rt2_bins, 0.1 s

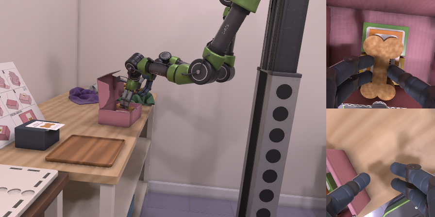R 519 -307 113, 41 4 -91, -52 -81 -27, 26, tips 0 -22 146, 12 21 147, -12 21 147. L 558 -97 80, 25 -2 -97, -11 -99 -1, 15, tips 0 16 144, 12 -16 145, -12 -16 145. Base. Camera 312 1355 414, 4 -97 -22, -100 -6 8

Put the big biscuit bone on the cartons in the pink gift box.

0 135 130 133 128 131 131 204 128 128 128 128 128 128 128 128 128 129 128 127 129 130 128 254 128 130 129 128 126 129 128 126 129 128 128 128
